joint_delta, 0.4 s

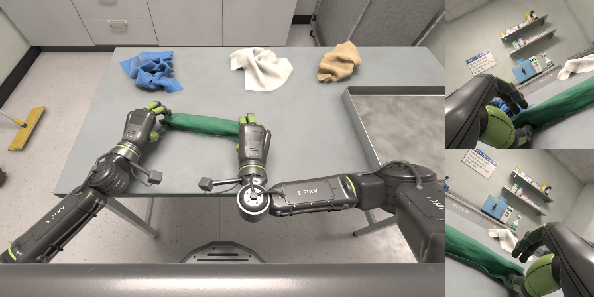R joints 46 29 -98 119 -45 -99 101, 447 -57 847, 78 1 -63, 63 -12 77, 24, tips 15 27 125, 24 66 126, 6 67 125, -10 40 65, -21 39 59. L joints -3 41 -26 119 -38 -20 79, 484 163 847, 71 -31 -63, -63 12 -77, 24, tips 15 -27 124, 24 -66 125, 6 -67 125, -10 -40 66, -22 -40 59. Torso joints 372. Base. Head 0 58. Camera 90 1 1326, 53 0 -85, 0 -100 0

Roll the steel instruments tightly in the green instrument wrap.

R499502500514497491491551t500467498i500519500m500519500r500500501l500500500 L492510504515505494500551t500533498i500480500m500481500r500500500l500500500 B500500500
